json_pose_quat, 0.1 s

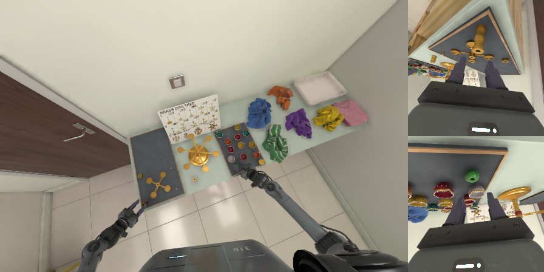R 346 -258 82, 58 33 -74, -49 87 0, 50. L 165 388 103, 57 -35 -74, 51 86 -1, 46. Base. Head -6 69. Camera 216 -6 1033, 36 -4 -93, -10 -99 0
{"right": {"position": [0.346, -0.258, 0.082], "rotation": [0.346, -0.236, 0.903, 0.093], "gripper": 0.050}, "left": {"position": [0.165, 0.388, 0.103], "rotation": [0.345, 0.248, 0.900, -0.099], "gripper": 0.046}, "base": [0.000, 0.000, 0.000], "head": [-0.101, 1.200]}

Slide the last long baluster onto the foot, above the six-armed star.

{"left": {"position": [0.164, 0.388, 0.097], "rotation": [0.345, 0.246, 0.901, -0.093]}, "head": [-0.098, 1.200]}
